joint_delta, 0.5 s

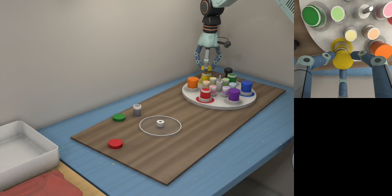R joints 23 39 76 5 55 -81, 531 -231 97, 1 1 -100, 57 82 1, 39, tips 0 -28 146, 24 14 146, -24 14 146. Torso joints 230. Base. Camera -228 1122 628, 57 -71 -41, -78 -63 1

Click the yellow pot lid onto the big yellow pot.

R503518501502480495485t500514495i481490491m519491492
